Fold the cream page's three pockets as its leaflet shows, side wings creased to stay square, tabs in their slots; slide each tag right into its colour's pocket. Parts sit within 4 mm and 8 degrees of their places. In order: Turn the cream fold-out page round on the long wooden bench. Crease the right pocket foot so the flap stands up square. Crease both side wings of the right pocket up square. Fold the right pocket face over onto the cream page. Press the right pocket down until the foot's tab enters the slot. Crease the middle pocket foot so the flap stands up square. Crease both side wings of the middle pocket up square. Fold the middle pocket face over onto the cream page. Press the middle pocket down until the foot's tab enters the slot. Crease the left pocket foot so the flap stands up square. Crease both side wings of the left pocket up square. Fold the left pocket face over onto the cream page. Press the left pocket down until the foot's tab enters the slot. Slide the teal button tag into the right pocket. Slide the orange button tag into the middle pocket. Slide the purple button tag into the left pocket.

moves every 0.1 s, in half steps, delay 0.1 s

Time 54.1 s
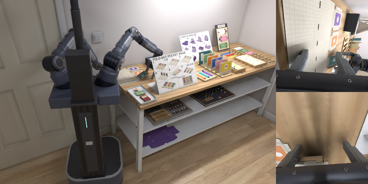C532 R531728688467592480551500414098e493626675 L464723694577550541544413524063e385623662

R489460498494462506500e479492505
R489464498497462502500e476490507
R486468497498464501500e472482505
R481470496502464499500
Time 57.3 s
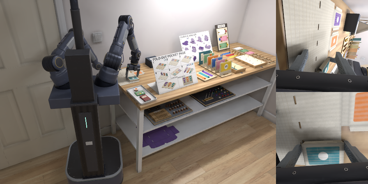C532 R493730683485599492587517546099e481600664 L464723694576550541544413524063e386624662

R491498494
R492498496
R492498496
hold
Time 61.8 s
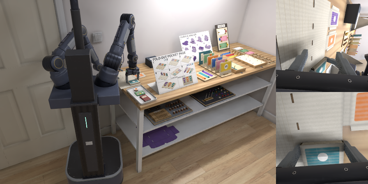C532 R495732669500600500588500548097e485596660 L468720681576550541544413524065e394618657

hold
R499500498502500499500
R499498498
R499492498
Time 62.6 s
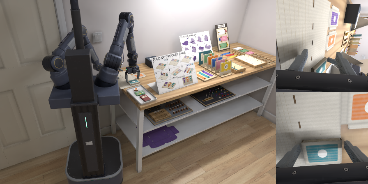C532 R495728669500600500588500548104e482593658 L468720681576550541544413524065e394618657

R499490498
hold
hold
R515496519497520502474e481510518
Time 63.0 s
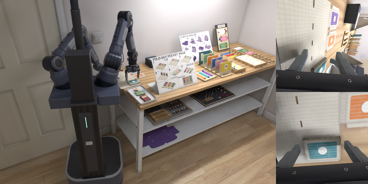C532 R495725669500600500588500548104e480591656 L468720681576550541544413524065e394618657

R531494539492542503500e467520534
R536494546488552503500
R532494541488554503500
R530494538488556503500
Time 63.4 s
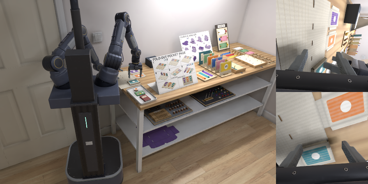C532 R501725677497600493598505520085e475594661 L468720681576550541544413524065e394618657

R528494534488558503500 L499496498
R527496533488558503500 L506478501
R525496534488558503500 L518462505
R522496533488556503500 L545468513
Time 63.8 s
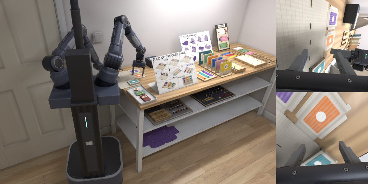C532 R507724685490599487597507477078e472602668 L469717682576550541544413524065e394617656

R525496534488556503500 L570484525
R527498537488558503500e511550527 L583496531
R527500537488556503500 L583504531
R528504542488556503500 L583510531e550542488
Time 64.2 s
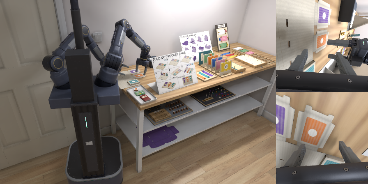C532 R513723693481597483578505438078e474611674 L484715688576550541544413524065e399617654

R532508544488554503500 L578514530
R531512542491546504500 L564518524
R526516535494532502500 L550518517
R513522520498516501500 L526520509
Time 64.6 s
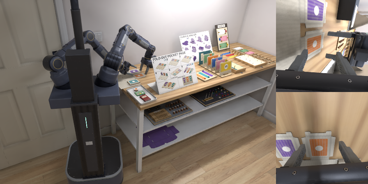C532 R519726703472595484551500414078e481623678 L500719694576550541544414524065e408627652

R502526506 L506524501
R497524499 L496524498
R501520497 L498518497
R501510497 L498512497
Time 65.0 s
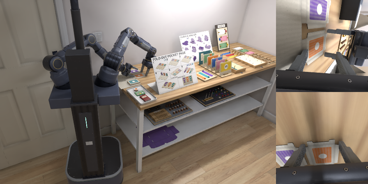C532 R520731705471594484547500412078e484629679 L502723695576550541544413524064e410633652

hold
hold
R498502501500500500493 L497510499
hold
hold
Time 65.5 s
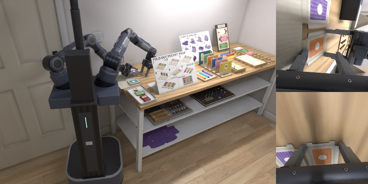C532 R520732705471594484547500412077e484630679 L502723695577550541543413524063e410634653

R497502499501500497493 L497510499
hold
R498502497500500500493
hold
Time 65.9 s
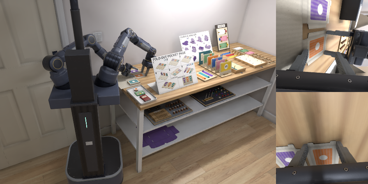C532 R520732705472595485547500412065e484630679 L502723695577550541543413524063e410634653

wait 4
R498498497
R498484497
R495466496498500501500
R487446492496500505500
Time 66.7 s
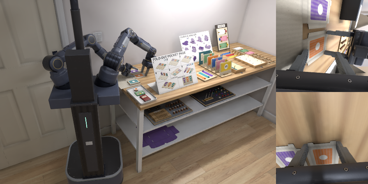C532 R520731705472595485547500412065e484629679 L502723695577550541544413524063e410634653

R479434487495500511500e490466492
R468430481491500516504 L497510499
R457430476491500518500
R447438471493500514500
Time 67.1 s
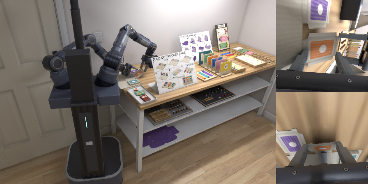C532 R517718703466592482547500412066e482622677 L502723695577550541544413524063e410634653

R447454471
R460472476
R477490487
R486500490
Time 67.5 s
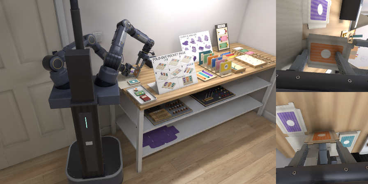C532 R507708698461589479547500412066e477611673 L502723695577549541543413524063e410634653

R483506490
R483512490
R486518490
R491522494498500501500
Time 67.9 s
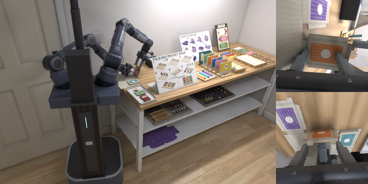C532 R505708697461590479547501412066e476610673 L502723695577549541543413524063e410634653

R494522494
R498518497
R498514497
R498510497
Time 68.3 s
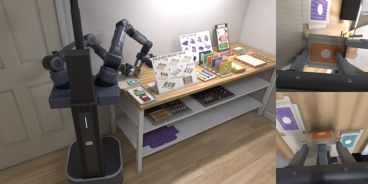C532 R504712696460589479547500412065e476611674 L502723695577550541543413524063e410634653

R498506497
hold
hold
R498504497500500500515
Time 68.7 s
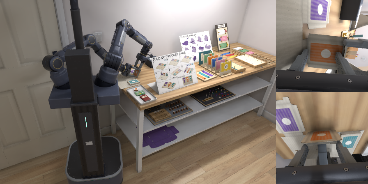C532 R504713696460589479547500412065e476612674 L502723695577550541544413524063e410634653

hold
hold
hold
hold
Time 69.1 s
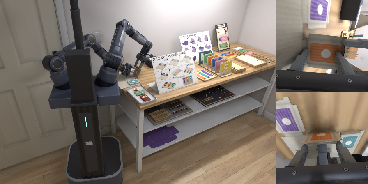C532 R504713696460589479547500412071e476612674 L502723695577550541544413524063e410634653

hold
R521504510e511524509
R558512529
R576520538503500493500
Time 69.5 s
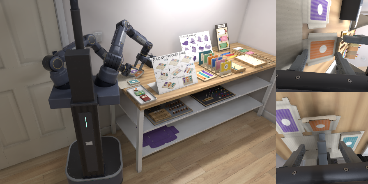C532 R505714697460589479547500412080e476614675 L502723695577550541543413524063e410634653

R569524535511500481500
R556530530514500474500
R542536523512500475500
R526544514509500484500
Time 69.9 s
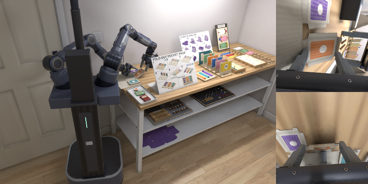C532 R520719705470594484548500412080e482622677 L502723695577550541544413524063e410634653

R503544501503500498500
R485530488497500507500
R473508485493500512500e501514504
R469482482491500516500e497504502
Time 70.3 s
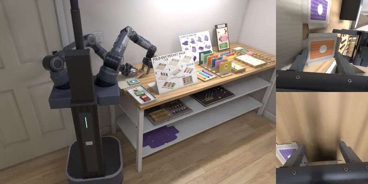C532 R522728706474596486548500412080e484627678 L502723695577550541544413524063e410634653

R466464482491500516500e498488497
R462454480493500514500e494472492
R453454476494500513500
R453462476497500509500 L497510499
